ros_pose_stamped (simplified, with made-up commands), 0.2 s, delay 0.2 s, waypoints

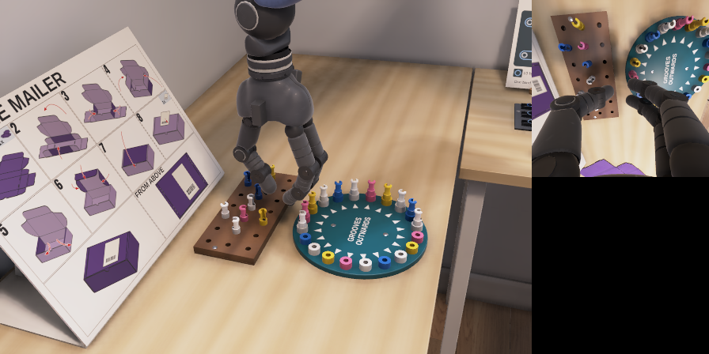R 731 -124 78, -5 0 -100, -99 13 5, 21, tips 0 -22 176, 15 21 178, -15 21 178. Base. Camera 477 541 538, 33 -78 -53, -93 -36 -5
pose: {position: {x: 0.7314, y: -0.1240, z: 0.0779}, orientation: {x: 0.658, y: -0.752, z: -0.014, w: 0.018}}
gripper: {position: 0.0205}
thumb: {thumb_x: 0.0000, thumb_y: -0.0222, thumb_z: 0.1761}
index: {index_x: 0.0152, index_y: 0.0209, index_z: 0.1782}
middle: {middle_x: -0.0152, middle_y: 0.0208, middle_z: 0.1777}
base: {forward: 0.0000, left: 0.0000, turn_left: 0.000}

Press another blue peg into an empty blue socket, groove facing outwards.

pose: {position: {x: 0.7795, y: -0.1554, z: 0.0759}, orientation: {x: 0.836, y: -0.547, z: 0.000, w: 0.034}}
gripper: {position: 0.0203}
thumb: {thumb_x: 0.0000, thumb_y: -0.0223, thumb_z: 0.1761}
index: {index_x: 0.0152, index_y: 0.0217, index_z: 0.1775}
middle: {middle_x: -0.0152, middle_y: 0.0209, middle_z: 0.1776}
base: {forward: 0.0002, left: 0.0000, turn_left: 0.000}
